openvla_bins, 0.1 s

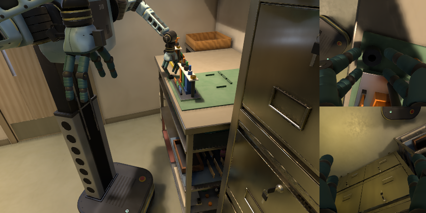R -162 -58 482, 6 85 52, 31 -51 80, 112, tips 19 -66 131, 19 66 131, -19 66 131, -19 -66 131. L 74 -229 1298, 6 85 52, 92 -25 30, 32, tips 18 24 131, 19 -24 131, -19 -24 131, -19 24 131. Base. Camera 1402, -6 -85 -52

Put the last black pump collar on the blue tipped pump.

128 128 128 128 128 128 255 128 128 128 128 128 128 128 128 128 128 128 128 128 133 131 128 128 128 73 128 128 128 128 128 128 128 128 128 128 128 128 128 128 128
